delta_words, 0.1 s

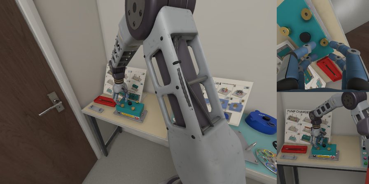R -120 417 528, 0 100 1, -78 0 -62, 32, tips 19 -24 146, 18 24 147, -18 23 147, -18 -23 146. Base. Head -18 33. Camera 541, 0 54 84, 100 0 0

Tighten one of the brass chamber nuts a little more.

R right 25 up 7 away 10 cw 1 close 1t500500500i500500500m500500500r500500500 B500500500 E501500
